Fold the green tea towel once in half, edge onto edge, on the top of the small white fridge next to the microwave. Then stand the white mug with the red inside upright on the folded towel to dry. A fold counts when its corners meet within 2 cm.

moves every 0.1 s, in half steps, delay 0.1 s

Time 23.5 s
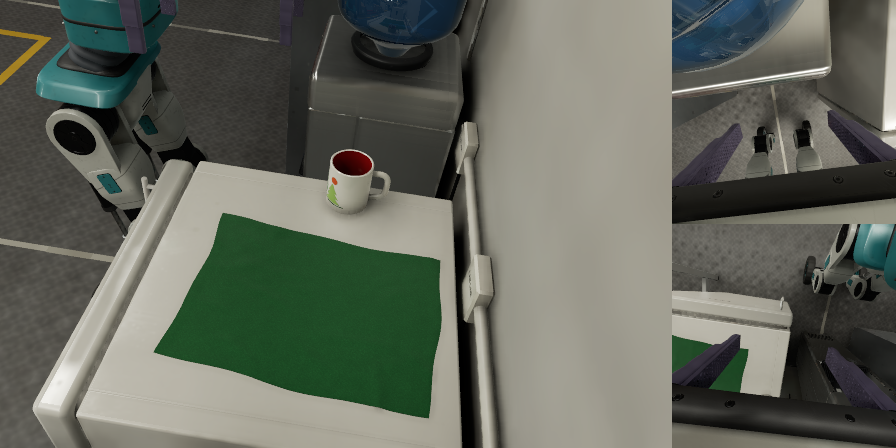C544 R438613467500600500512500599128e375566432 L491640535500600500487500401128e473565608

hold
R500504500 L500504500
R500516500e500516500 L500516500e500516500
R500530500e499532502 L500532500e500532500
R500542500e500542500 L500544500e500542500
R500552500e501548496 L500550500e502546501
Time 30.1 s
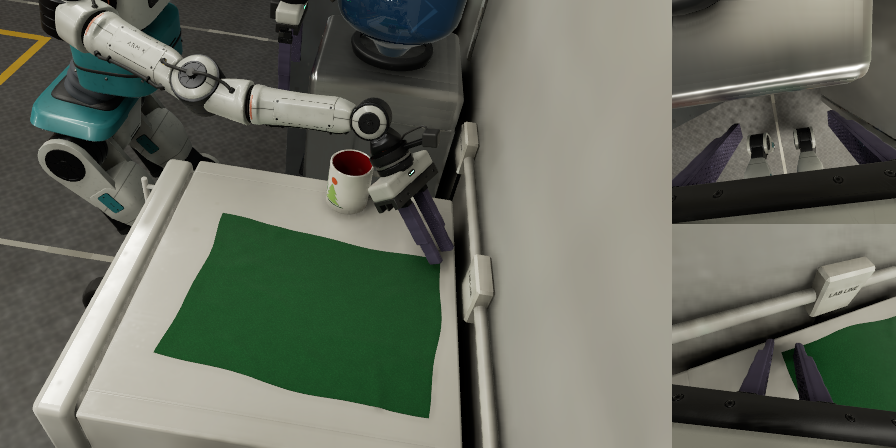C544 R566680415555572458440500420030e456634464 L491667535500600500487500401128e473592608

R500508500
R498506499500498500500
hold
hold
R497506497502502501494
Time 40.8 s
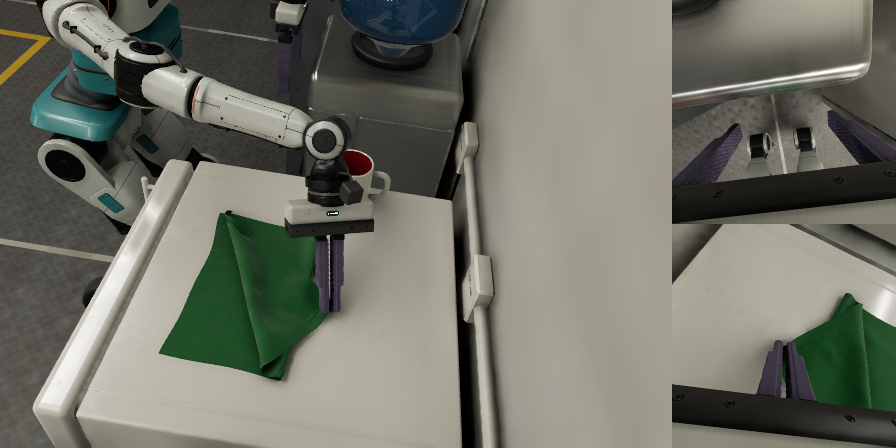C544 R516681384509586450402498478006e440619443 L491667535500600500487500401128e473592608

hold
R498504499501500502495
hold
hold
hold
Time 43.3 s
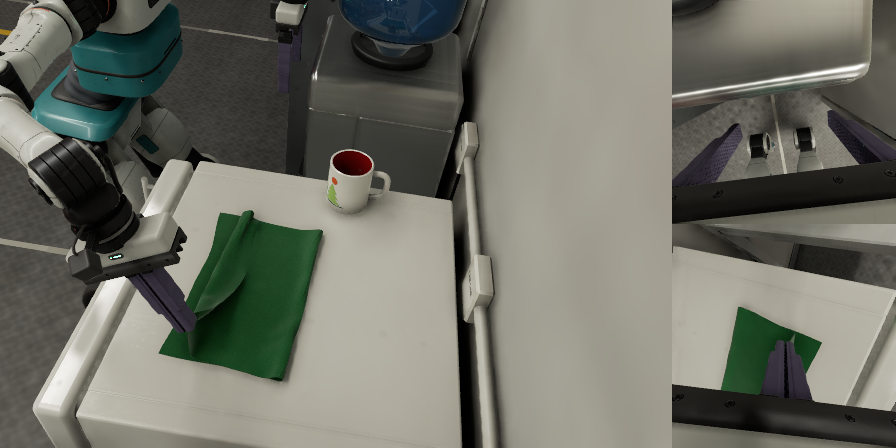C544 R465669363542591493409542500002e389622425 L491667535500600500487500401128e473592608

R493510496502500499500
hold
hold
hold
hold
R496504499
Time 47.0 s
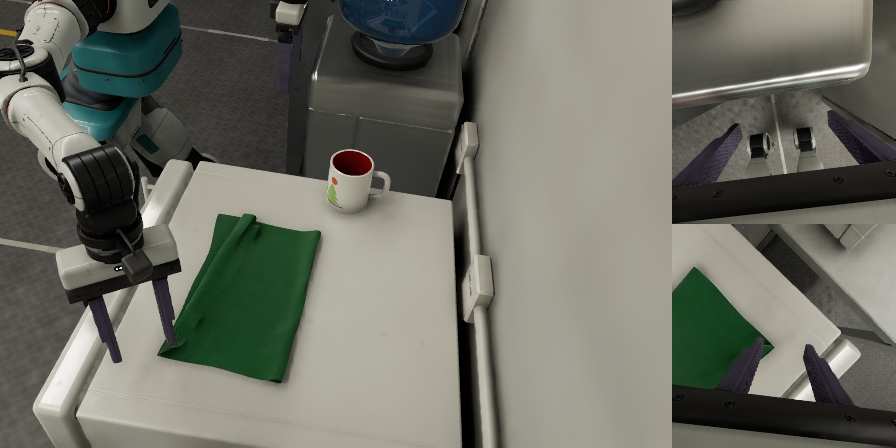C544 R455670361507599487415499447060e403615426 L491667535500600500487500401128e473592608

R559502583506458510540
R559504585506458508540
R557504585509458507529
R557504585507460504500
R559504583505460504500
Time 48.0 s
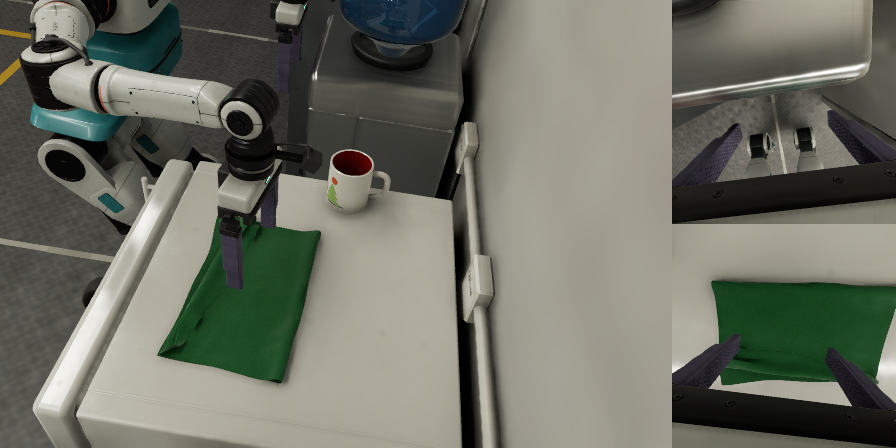C544 R486672406500600499478499402128e416613430 L491667535500600500487500401128e473592608

R514516516500488500500
R505510505
hold
hold
R504502493501500496500
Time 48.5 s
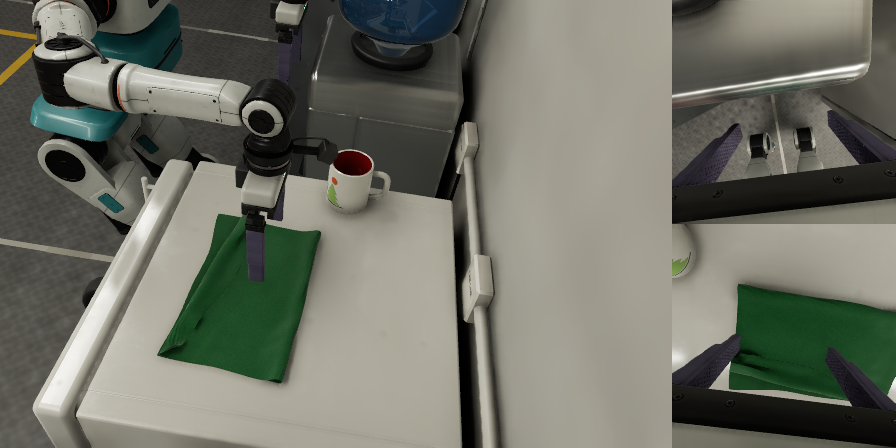C544 R489674409500600500486500401128e417613431 L491667535500600500487500401128e473592608

R513502485500500494500
R522502473498502487500
R534502462497502480500
R543504450496502476500
R549504445495502474500
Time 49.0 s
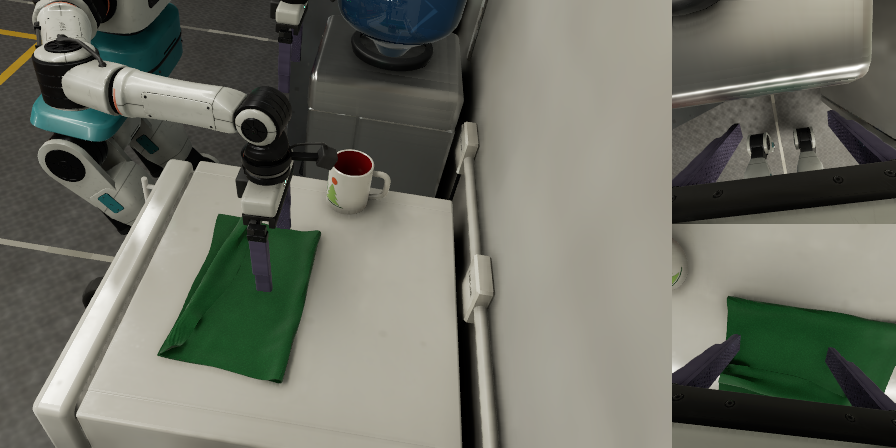C544 R495675402512599499485500401128e418615431 L491667535500600500487500401128e473592608

R542504454497502474500
R531506465497502480500
R521514477497502489500
R516522488
R510522494
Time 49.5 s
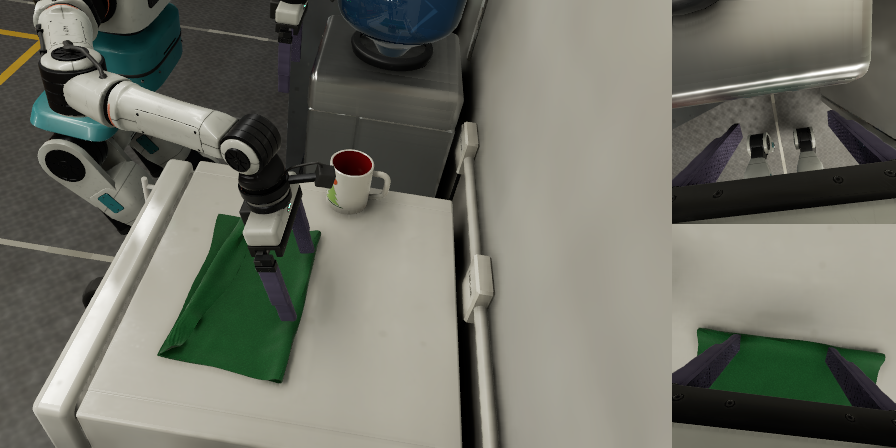C544 R504678392529596496484501401128e420617431 L491667535500600500487500401128e473592608

R507520498
R506510500
R506504500
R509500498
R513500498
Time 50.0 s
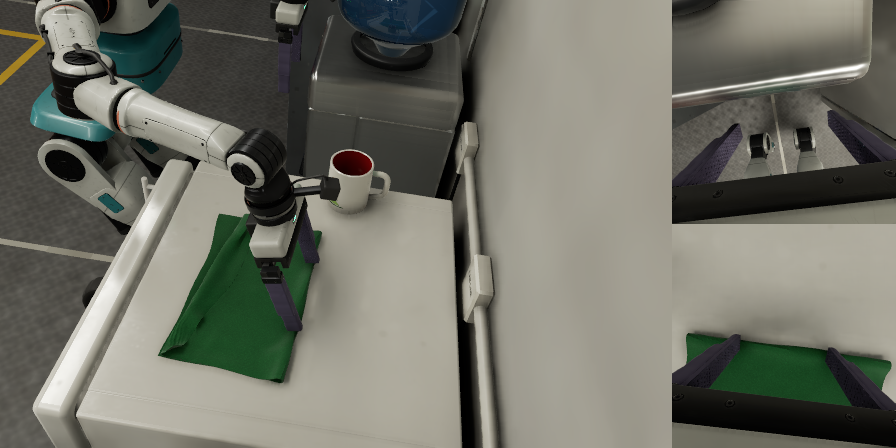C544 R507681392529596496484500401128e422618432 L491667535500600500487500401128e473592608

R515500498
R515500498
R516500496
R514500496
R509500498
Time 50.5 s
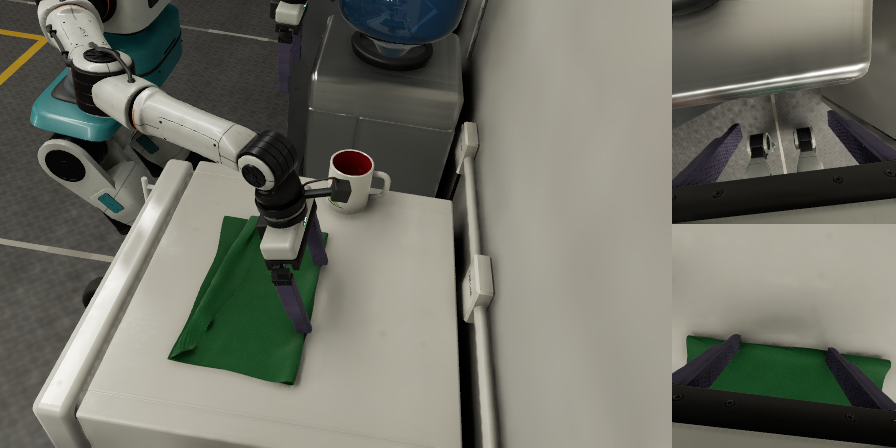C544 R511681391529596496484500401128e429619436 L491667535500600500487500401128e473592608

hold
hold
R498490499502506501500
R494478498504514501497
R485468496505528504500
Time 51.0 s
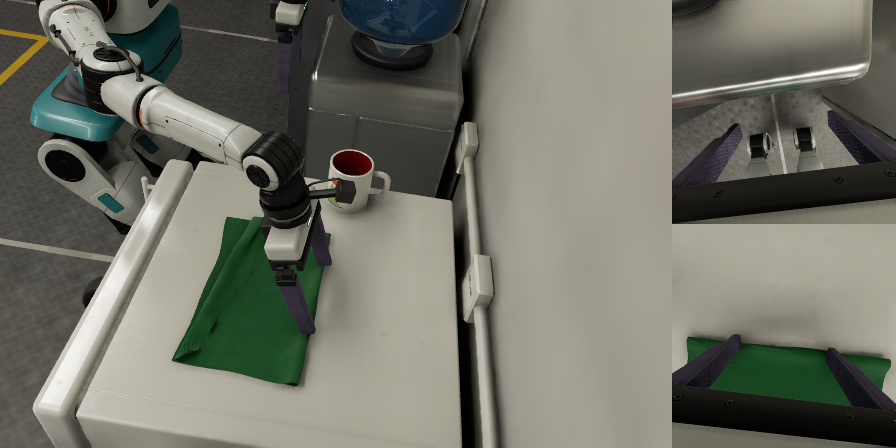C544 R511679391528596496480501402128e430618436 L491667535500600500487500401128e473592608

R472468490507542504495
R460480480507556504500
R451494476509566507496
R447500475509570507500
R444500476509570507497
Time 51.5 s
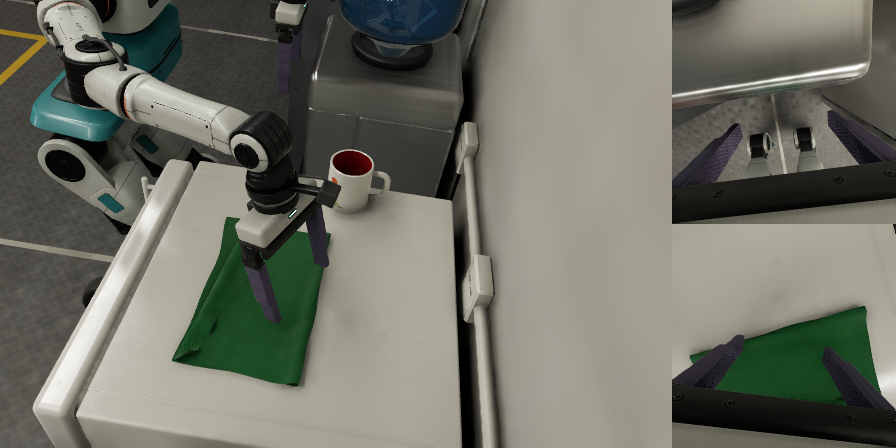C544 R501674386520597490436506424119e424615433 L491667535500600500487500401128e473592608

R443500473509572507500
R445500474509572507496
R444500476509570507500
R444500478509568507497
R454506481507562506500
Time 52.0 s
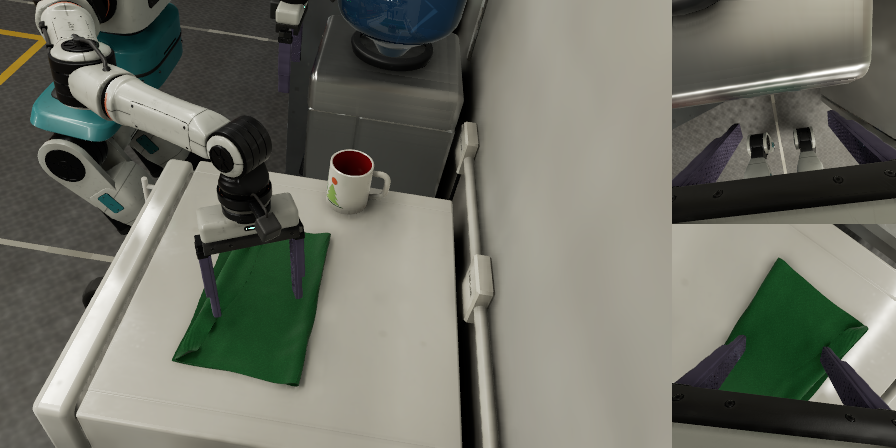C544 R485674379507599489402505482109e421614432 L491667535500600500487500401128e473592608

R465514486505550505500
R479528492503528503500
R493538496
R501532498
R504520501
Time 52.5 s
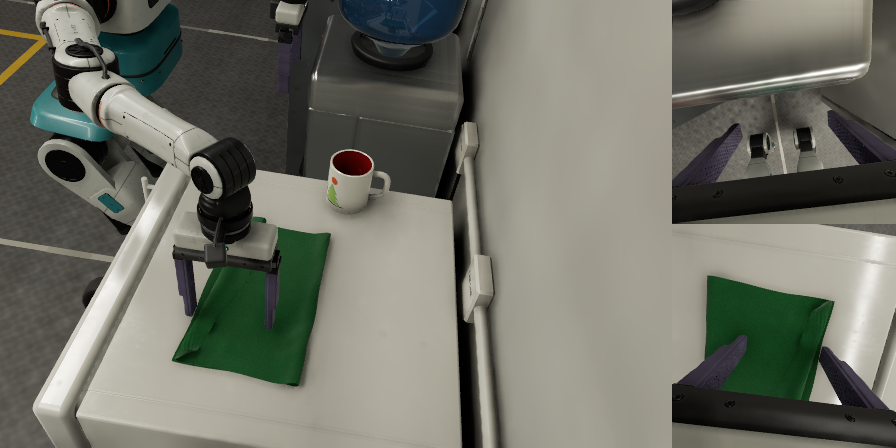C544 R479681376501600491401502513109e422617432 L491667535500600500487500401128e473592608

R504510501
hold
hold
R501504498499500502500
R501504498499500502505
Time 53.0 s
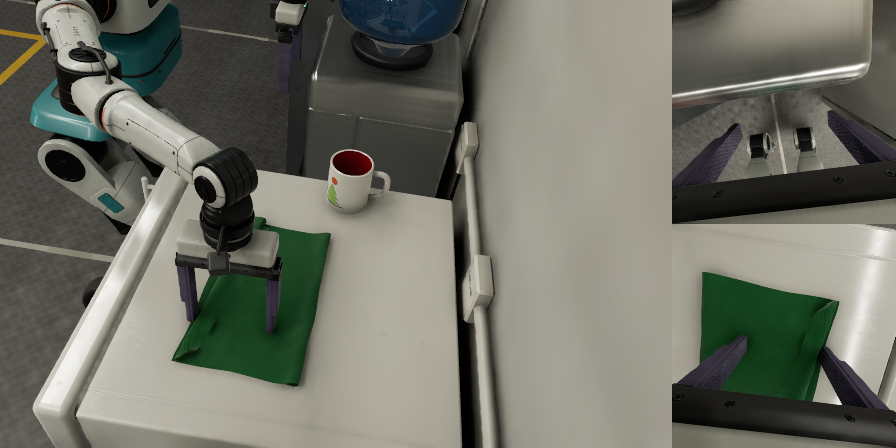C544 R479682376500600491401501512109e423618433 L491667535500600500487500401128e473592608

R502504499
R504504499500500500510
R507504498
R507504498500500500505
R507504498
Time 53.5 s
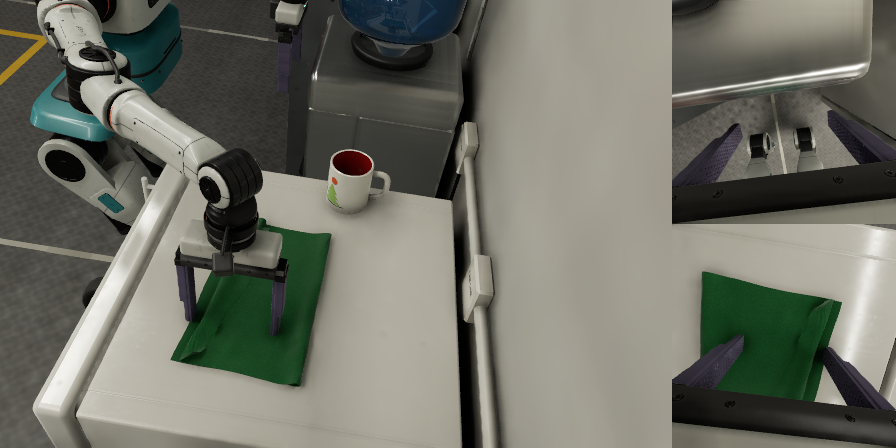C544 R480682376499600491401500513123e427618434 L491667535500600500487500401128e473592608

R507504498500500500505
R507504498
R506504500
hold
hold
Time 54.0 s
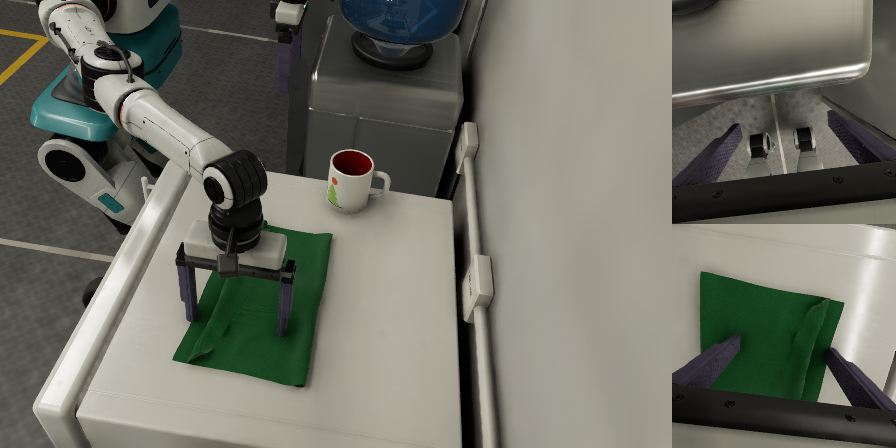C544 R481682376499600491401500513128e430618436 L491667535500600500487500401128e473592608

R501504498
hold
R501502498500498500500
R501494498500494500500
R501482502500490500500
R506468510500478500500
R510462515502462501500
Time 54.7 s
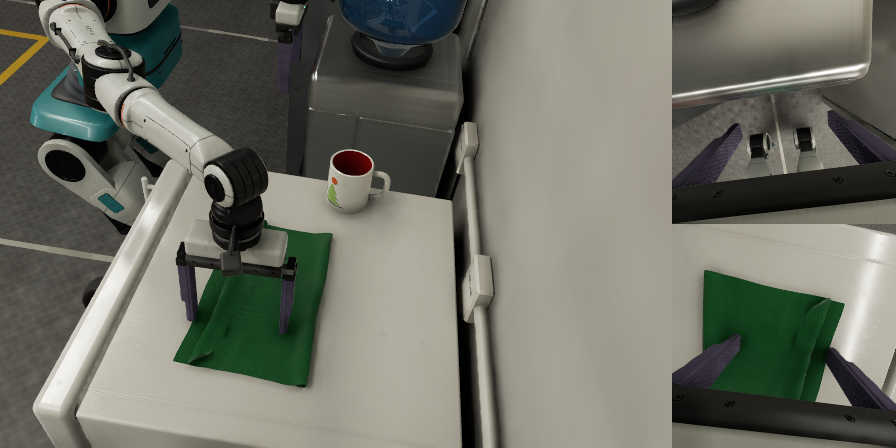C544 R482680377500600491400500506128e429616436 L491667535500600500487500401128e473592608

R515472521501448502500
R518488526501438502500
R519496528502434501500e479490492
R522498531502432501500
R524500534502432501500
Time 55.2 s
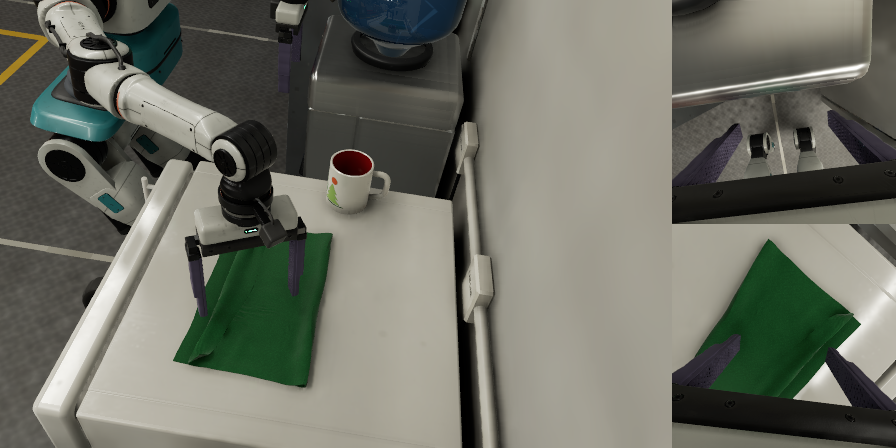C544 R486674383503600493412499453128e426613434 L491667535500600500487500401128e473592608

R524500534502432501500
R522500533502434501500
R522500533502434501500
R522502531502434501500
R519504528502440501500
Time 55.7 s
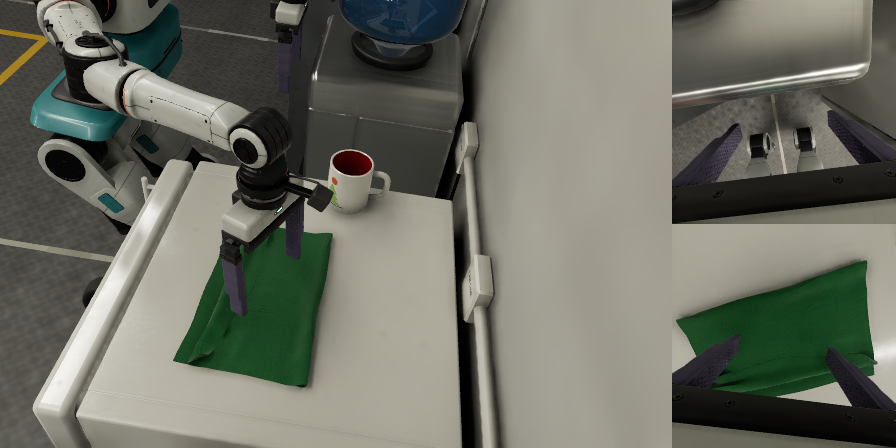C544 R493674393505600497459499409128e426614435 L491667535500600500487500401128e473592608

R512512524500456500500
R503522518500472500500
R493532510502486501500
R485534508
R472522511
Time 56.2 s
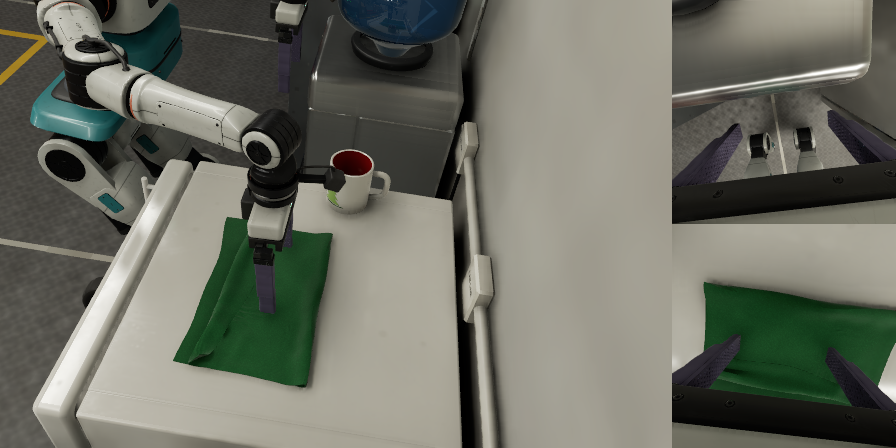C544 R494680398505600499489500401128e423616433 L491667535500600500487500401128e473592608

R461508514
R454500514
R454498514
R456500515
R458500517
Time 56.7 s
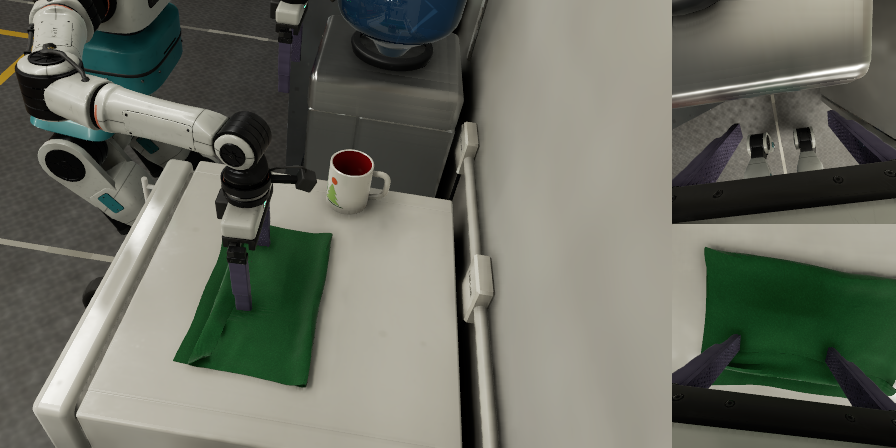C544 R483682402505600499488500401128e407618427 L491667535500600500487500401128e473592608

R457500519500500500500
R459500521
R459500521
R459500521
R460498522
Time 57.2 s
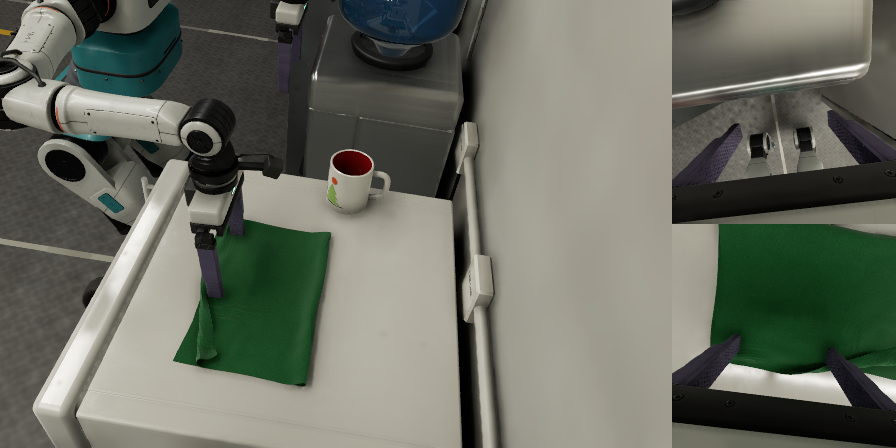C544 R471682407506600499488499401128e393621425 L491667535500600500487500401128e473592608

R467490520
R484468514
R498450508
R503456505
R503472503
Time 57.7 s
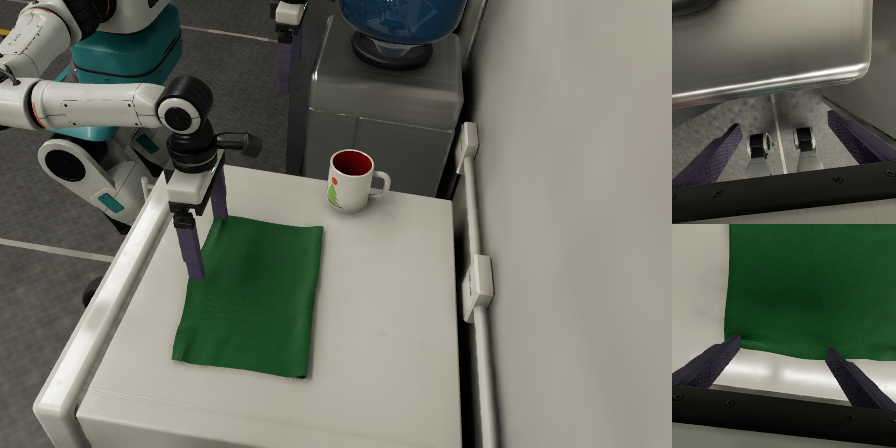C544 R466674411506600499488500401128e389622425 L491667535500600500487500401128e473592608

R502486501
hold
hold
hold
R498506499499500502500
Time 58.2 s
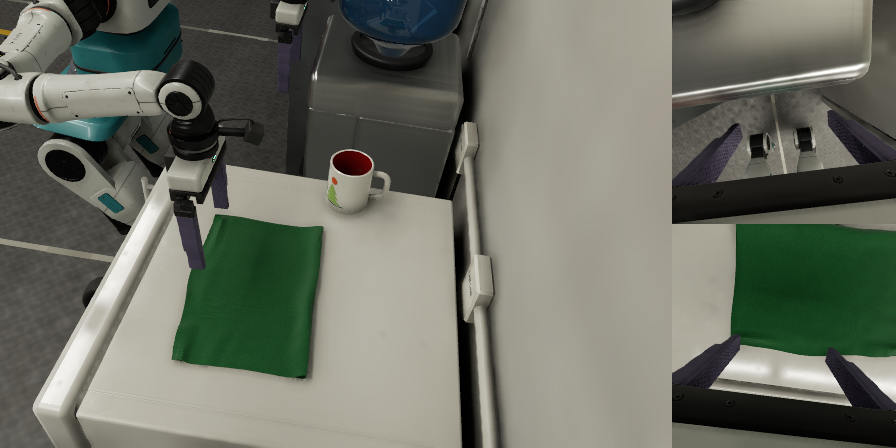C544 R466671411505600499488500401128e390621425 L491667535500600500487500401128e473592608

R497514497496500505500
R493522494491500508500
R491528495491500510500
R493530502
R497526510498500501500
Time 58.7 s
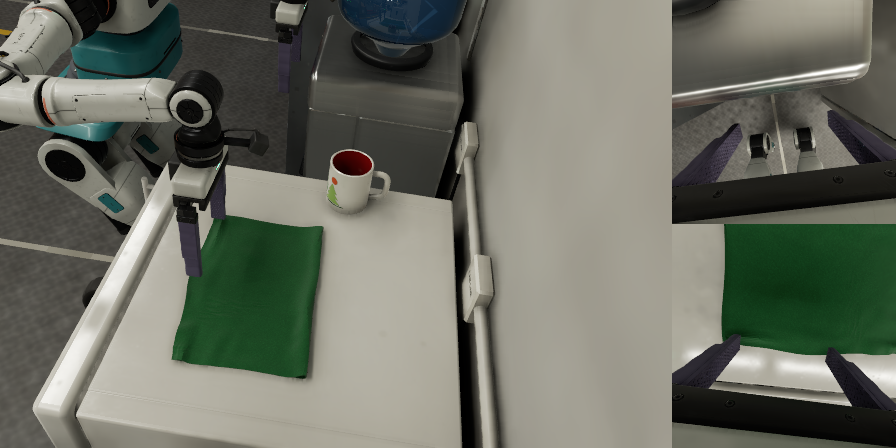C544 R464678411499600494488494401128e391622425 L491667535500600500487500401128e473592608

R497518518
R498510522
R499508518
R499508510
R499506504
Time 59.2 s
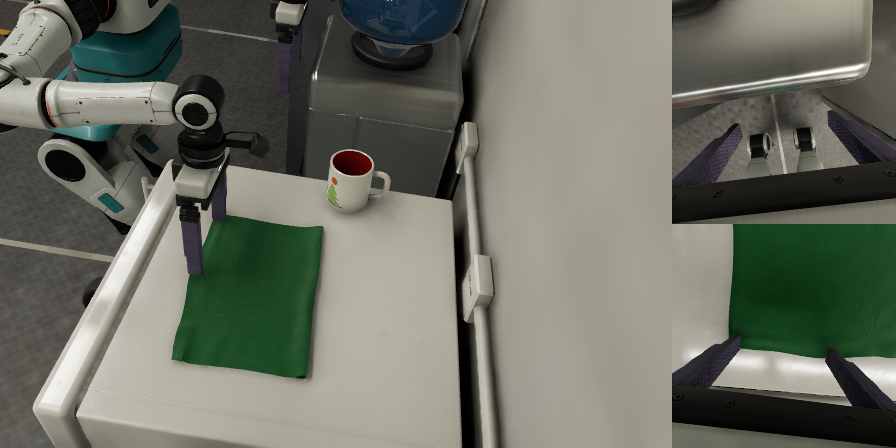C544 R464681415499600493488493401128e390622425 L491667535500600500487500401128e473592608

R499504502
hold
hold
R500492500
R500480500
R504458501501500498500
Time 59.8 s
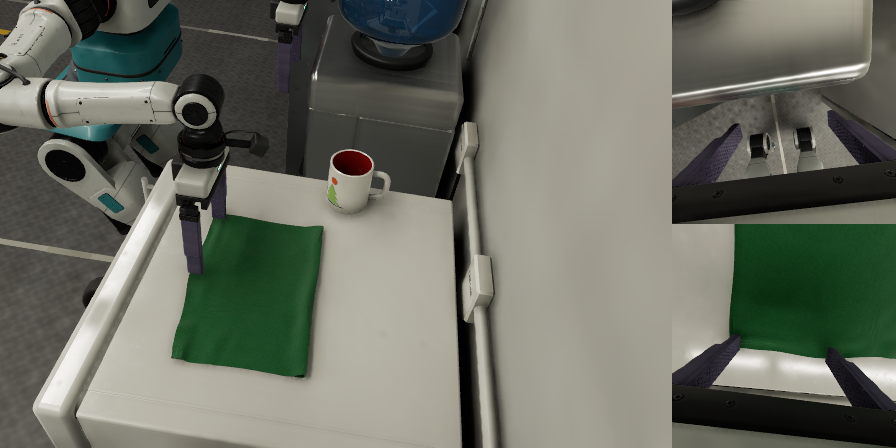C544 R464679415499600494488494401128e390622425 L491667535500600500487500401128e473592608

R509438505501500496500
R531434517502500494500e528476504
R556440530502500494500e548464505
R573452542502500494500
R581468546501500496500
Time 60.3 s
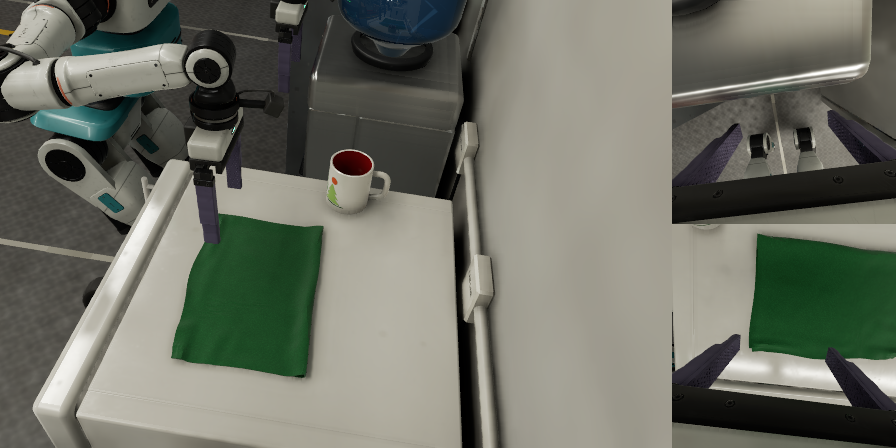C544 R475663422504600495488496401128e400615426 L491667535500600500487500401128e473592608

R584474547502500494500
R586474549502500494500
R584474549502500494500
R584476547502500494500
R584474547e571470541
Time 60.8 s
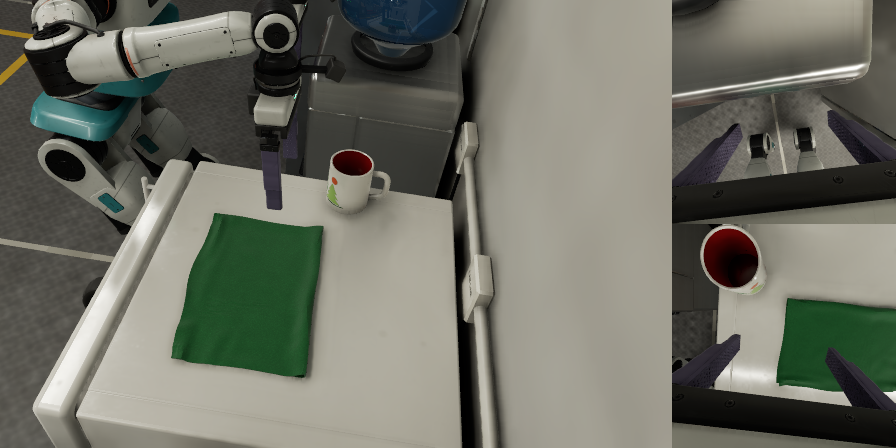C544 R499656435508600497488498401128e420608433 L491667535500600500487500401128e473592608

R584472549501500496500e576472549
R584472549502500494500e572476554
R581480546
R570496539
R556512530
